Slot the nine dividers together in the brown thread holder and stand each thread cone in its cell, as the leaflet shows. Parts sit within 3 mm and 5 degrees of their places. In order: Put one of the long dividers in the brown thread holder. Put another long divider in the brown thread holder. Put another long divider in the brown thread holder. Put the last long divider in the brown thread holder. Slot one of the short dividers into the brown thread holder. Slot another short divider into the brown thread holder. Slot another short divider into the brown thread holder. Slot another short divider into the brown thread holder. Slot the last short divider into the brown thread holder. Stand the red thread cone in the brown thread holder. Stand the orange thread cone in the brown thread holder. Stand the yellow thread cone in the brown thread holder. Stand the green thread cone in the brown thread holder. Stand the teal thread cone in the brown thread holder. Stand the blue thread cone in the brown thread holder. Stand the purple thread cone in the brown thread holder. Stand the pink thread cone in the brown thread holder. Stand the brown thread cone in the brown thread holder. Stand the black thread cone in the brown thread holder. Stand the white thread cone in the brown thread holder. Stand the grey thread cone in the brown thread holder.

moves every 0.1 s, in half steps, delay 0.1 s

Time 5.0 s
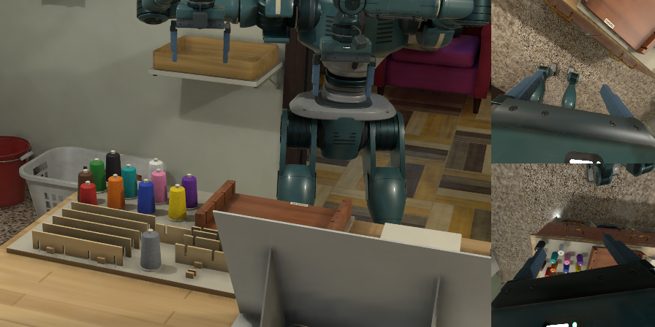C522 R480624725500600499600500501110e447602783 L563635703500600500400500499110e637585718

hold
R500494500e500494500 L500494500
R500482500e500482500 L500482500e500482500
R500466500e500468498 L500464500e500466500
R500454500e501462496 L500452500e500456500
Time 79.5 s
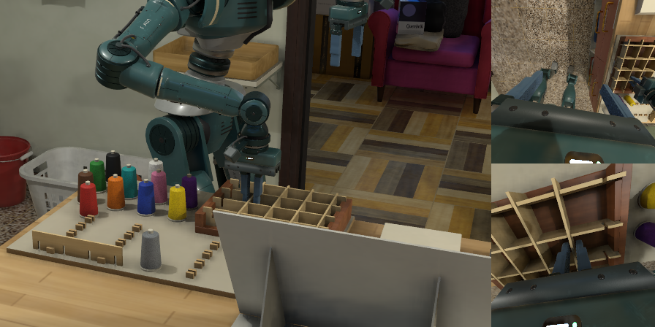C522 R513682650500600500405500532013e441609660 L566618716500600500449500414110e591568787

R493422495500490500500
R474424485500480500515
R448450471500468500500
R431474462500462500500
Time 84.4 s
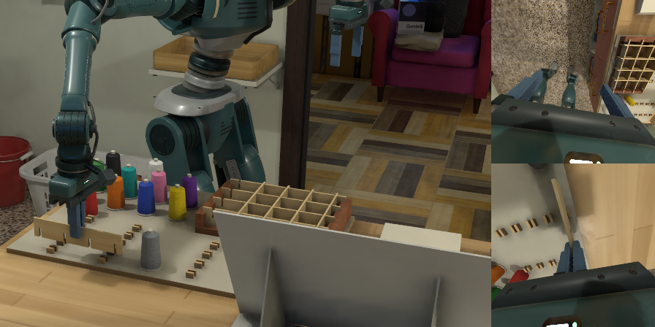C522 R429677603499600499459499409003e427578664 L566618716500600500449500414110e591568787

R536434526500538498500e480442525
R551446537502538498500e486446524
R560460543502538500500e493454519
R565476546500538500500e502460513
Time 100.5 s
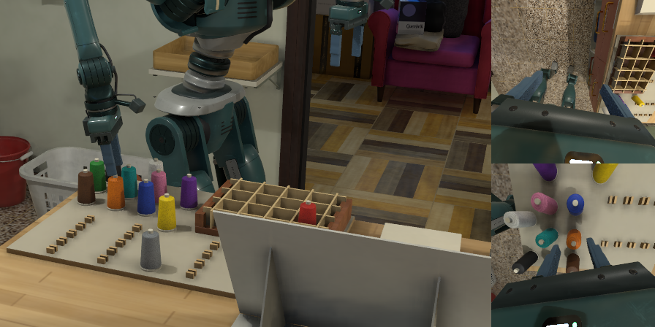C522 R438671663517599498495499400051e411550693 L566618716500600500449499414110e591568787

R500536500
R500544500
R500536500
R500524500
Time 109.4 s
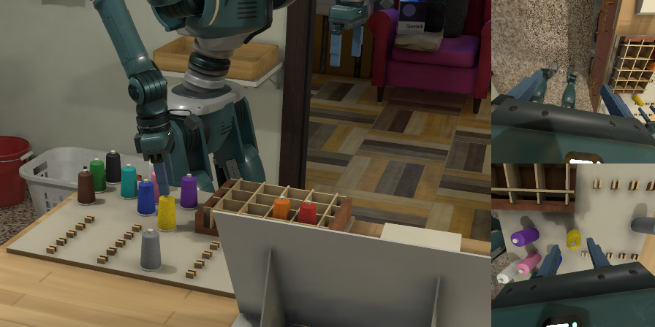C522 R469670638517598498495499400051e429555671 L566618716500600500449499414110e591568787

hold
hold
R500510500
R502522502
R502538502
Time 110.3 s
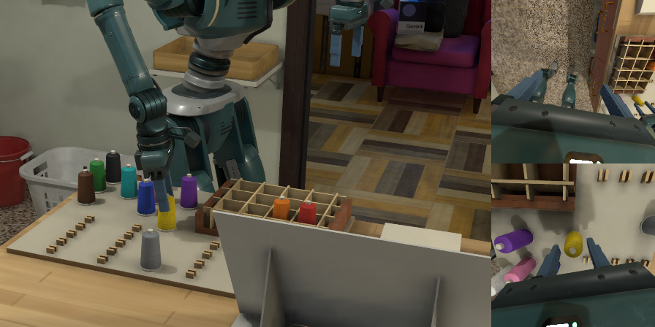C522 R469681638517599498495499400051e431563666 L566618716500600500449500414110e591568787

hold
hold
R500500502500498500460
R500500502500498500460
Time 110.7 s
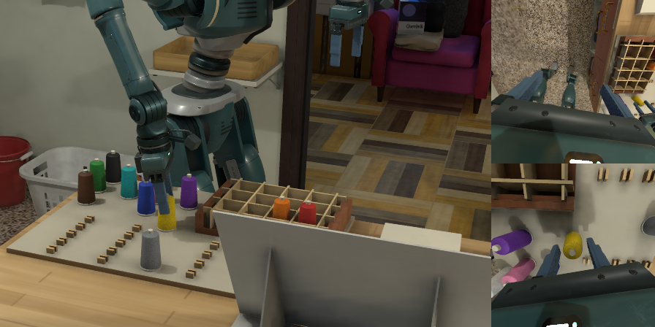C522 R469681638517599498496499400049e431563666 L566618716500600500449499414110e591568787

R500500500500500500460
R500500498500502500460
hold
R500500500
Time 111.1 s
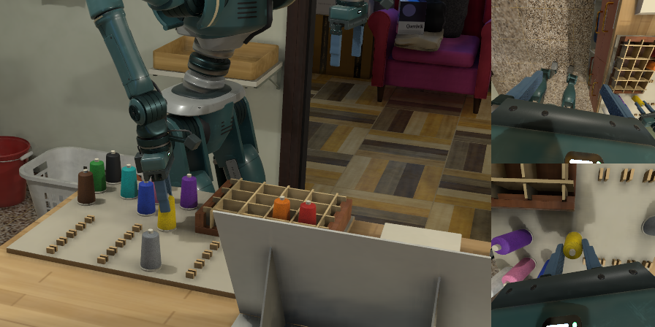C522 R469681638517599498495499400033e431563666 L566618716500600500449500414110e591568787

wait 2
R500484500
R502466500
R513442498
R529426499
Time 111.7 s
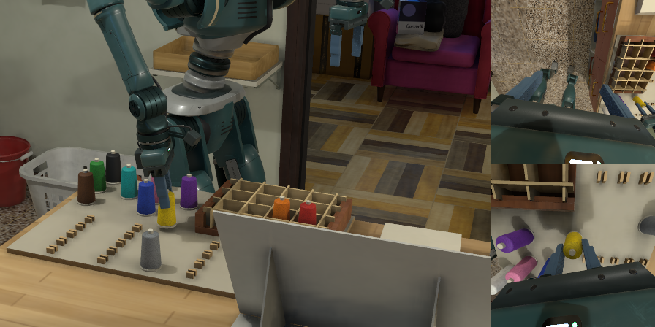C522 R469676638517599498495499400033e430558668 L566618716500600500449500414110e591568787

R553428497
R578442495
R595460492
R603476491
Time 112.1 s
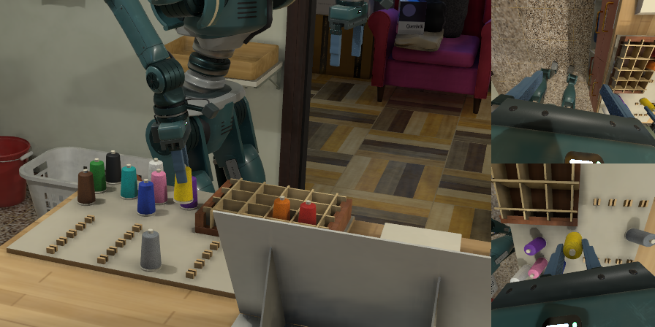C522 R483662637517599498495499400033e434553669 L566618716500600500449500414110e591568787

R605488491
R601496493
R584504494
R563508497e508572475
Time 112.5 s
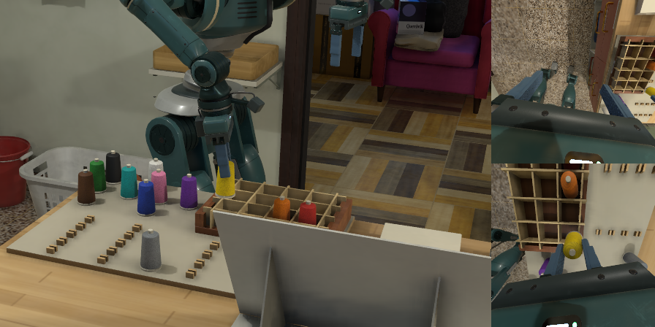C522 R505660635517599498495499400033e439565661 L566618716500600500449500414110e591568787

R549510496e514556480
R539516497e525524484
R527522496
R516518499
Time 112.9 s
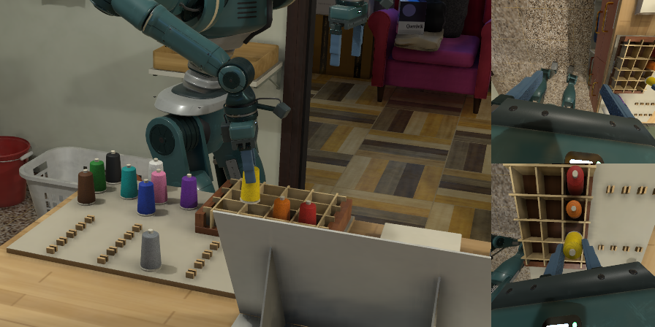C522 R514663635517599498495499400033e444572657 L566618716500600500449500414110e591568787

R506508501
hold
hold
R500502500
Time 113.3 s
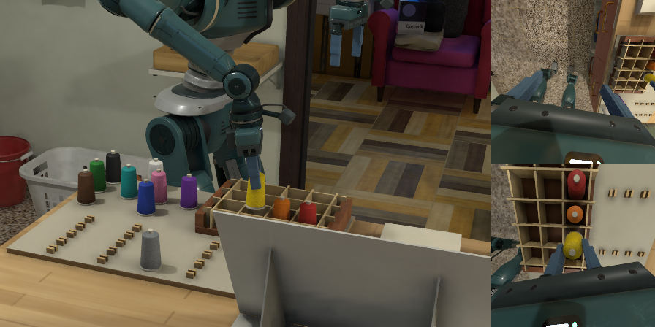C522 R516665635517598498495499400033e445572657 L566618716500600500449500414110e591568787

R500512500
R500524500
R500540500
R500548500
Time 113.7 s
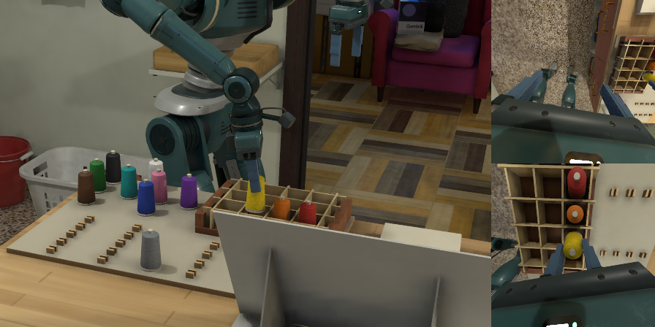C522 R516669635517598498495499400033e448572655 L566618716500600500449500414110e591568787

R500540500
R502524500
R500514500
R500508500
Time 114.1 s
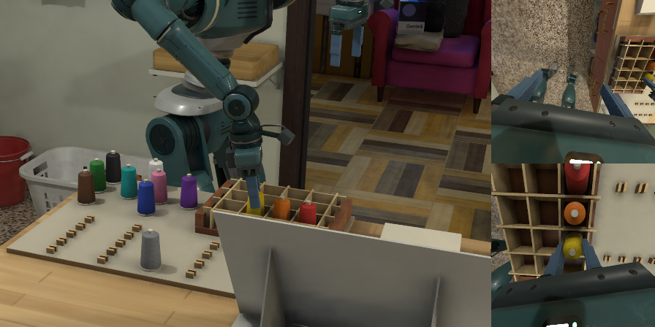C522 R516676635517598498495499400033e453573654 L566618716500600500449500414110e591568787

R500504500
hold
hold
R500502500500500500510
hold
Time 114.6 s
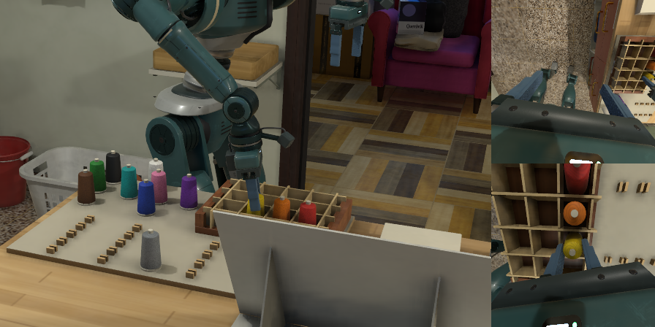C522 R516677635518598498495499400033e453573654 L566618716500600500449499414110e591568787

R500500500
hold
R500488500
R500470500
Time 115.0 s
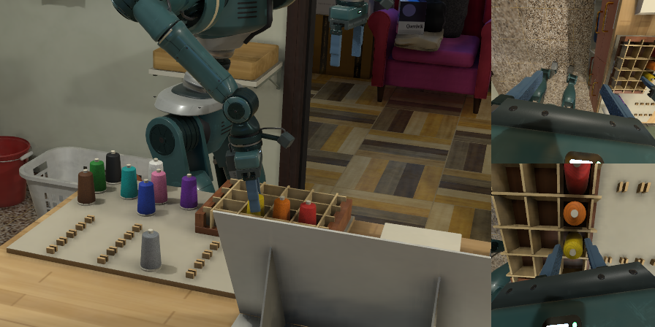C522 R516677635517598498495499400043e452573654 L566618716500600500449499414110e591568787

R496456501502502500500
R485448506502504502500e443516515
R480446509502504502500e442518517
R471460513504506503507e459494517
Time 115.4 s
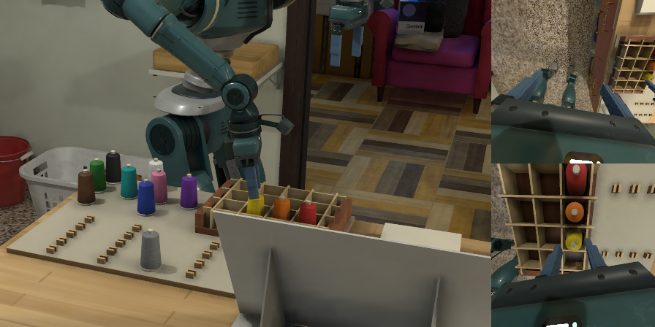C522 R514667635517599499493500400043e442575657 L566618716500600500449499414110e591568787

R456482521505510507500e479460517
R443494527507512509500e487444518
R436498530507514509500e488442520
R419498537509518510500e487434528
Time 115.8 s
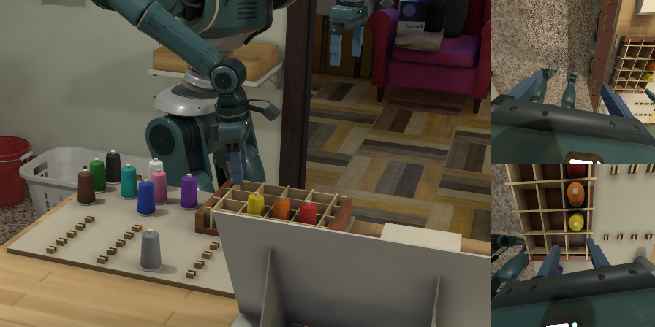C522 R504663640513599501485503401050e438565661 L566618716500600500449499414110e591568787

R403500546510522512500
R396500549510524514500
R396500551510524514500
R398500554509522516500
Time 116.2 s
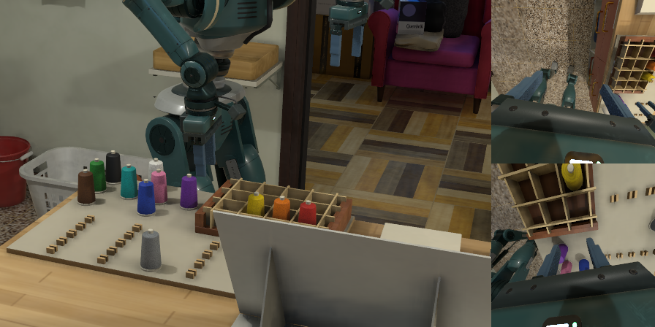C522 R483663650505600506469507405050e436550669 L566618716500600500449499414110e591568787

R399502556508522515500
R399502556508524515500
R401502556508524515500
R401504558508522515500
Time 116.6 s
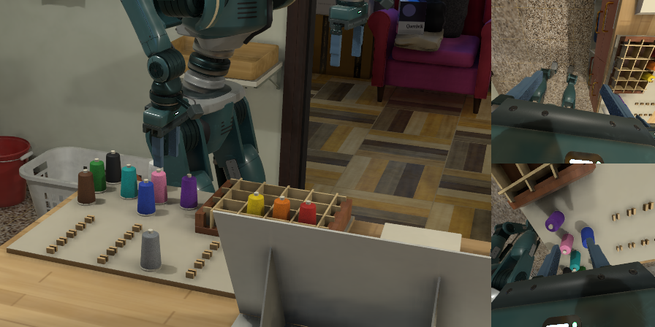C522 R461663662496599512452508413050e436541676 L566618716500600500449499414110e591568787

R401506558505522517500
R403508559505522517500
R404510561505522517500
R411514558505522517500
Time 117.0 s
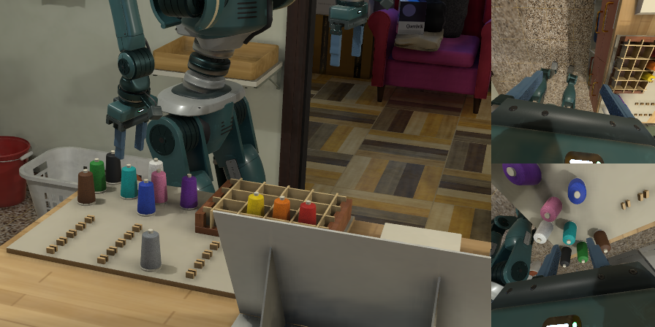C522 R439665675487598518437505423050e438538678 L566618716500600500449499414110e591568787

R420518551504520515500
R443522537502514513500
R468522521501508508500
R486514510501504504500
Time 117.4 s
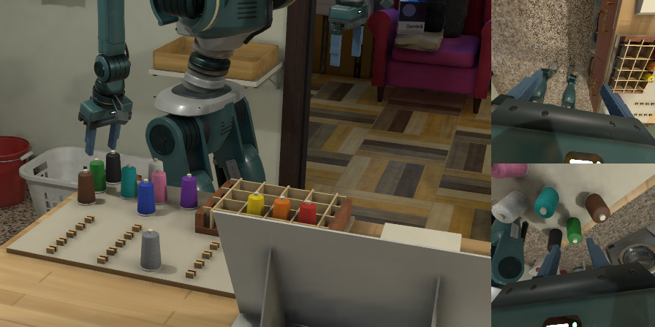C522 R425669685480595522427500432050e442543671 L566618716500600500449499414110e591568787

hold
hold
hold
R500510498
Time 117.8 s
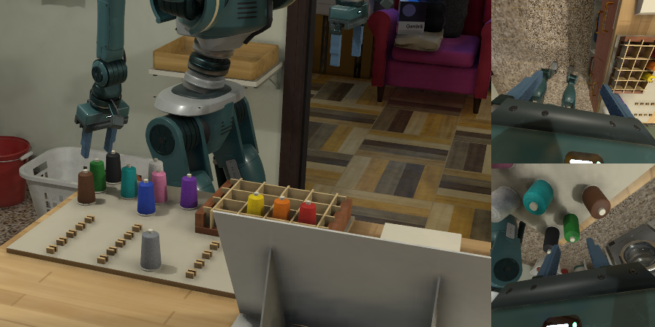C522 R424670686479595523426500433050e443543670 L566618716500600500449499414110e591568787

R501524496
R500538498e516542466
R500544500e507548469
R500536500e489538484
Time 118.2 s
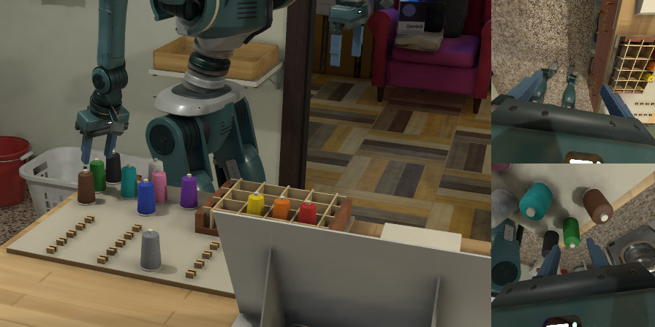C522 R424676686479595523426500432050e445551664 L566618716500600500449499414110e591568787

R500524500
R500512498
hold
hold
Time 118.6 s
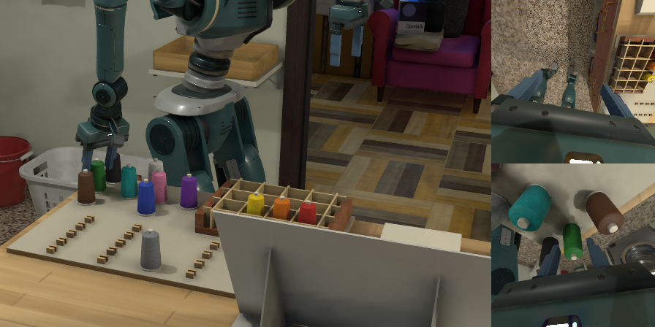C522 R424681686479595523426500433050e442554664 L566618716500600500449499414110e591568787

R500500500500500500460
R500500500500500500460
R500500500500500500460
R500500500500500500463
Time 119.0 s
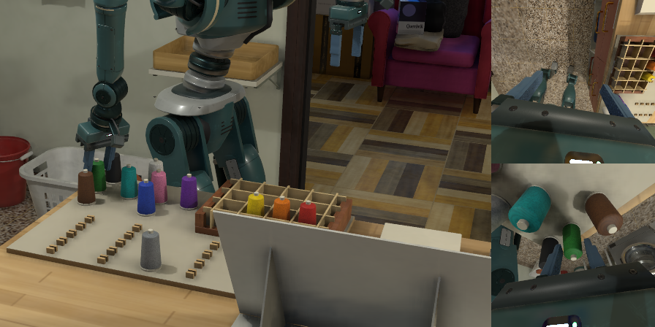C522 R424681686479595523426500432034e442554664 L566618716500600500449499414110e591568787

hold
hold
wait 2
R500482502
R500464500e516464513
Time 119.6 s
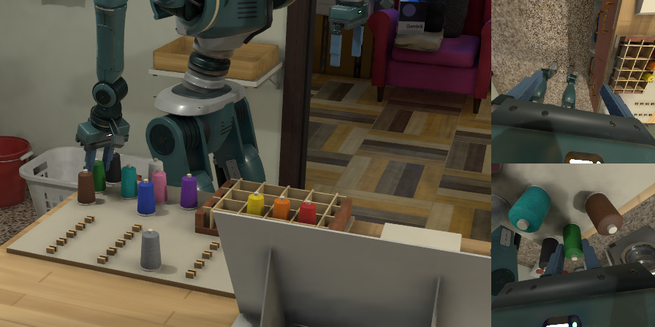C522 R424679686479595523426500433033e443553664 L566618716500600500449500414110e591568787

R505446495
R511432494
R524426488
R544424477
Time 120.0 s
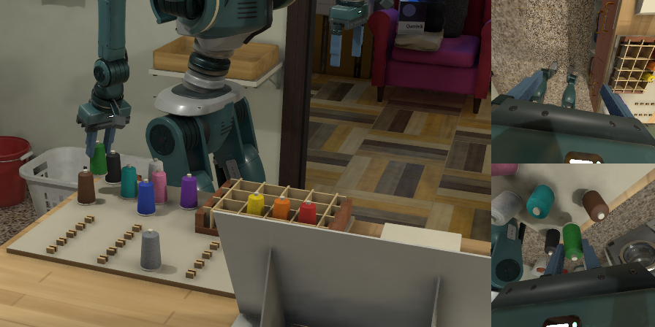C522 R426665684479595522426499433033e441538675 L566618716500600500449500414110e591568787

R565434464
R579452455
R586474448
R591490442
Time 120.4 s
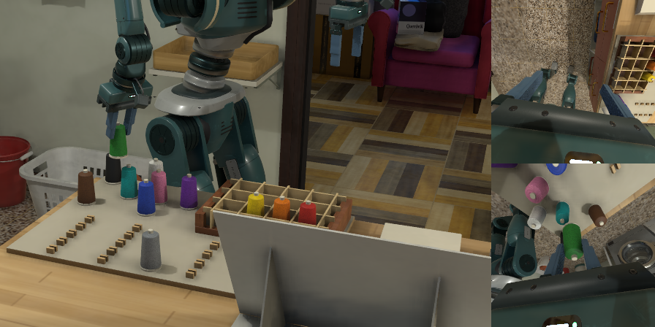C522 R442654674479595522426499433033e442531682 L566618716500600500449500414110e591568787

R593498445
R595502445
R595504445
R593504445
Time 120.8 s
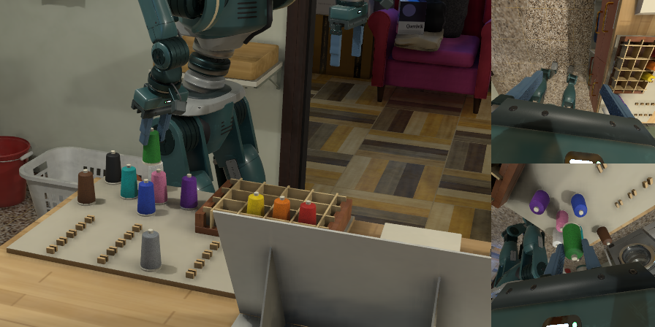C522 R463654662479595523426499433033e446537674 L566618716500600500449500414110e591568787

R593506445
R593508445
R593510445e542548456
R593514445e551546460
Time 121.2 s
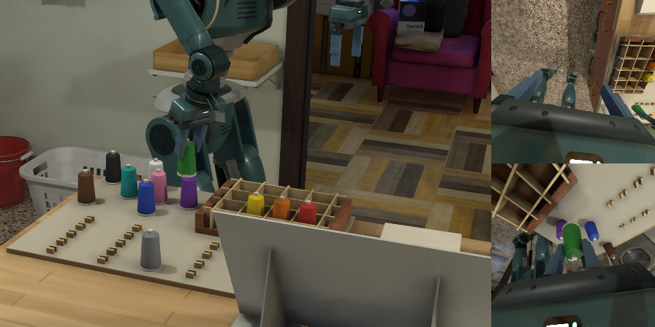C522 R483656650479595523426499433033e453547664 L566618716500600500449500414110e591568787

R588520448e559548463
R581528451e564546468
R563532464
R536532480
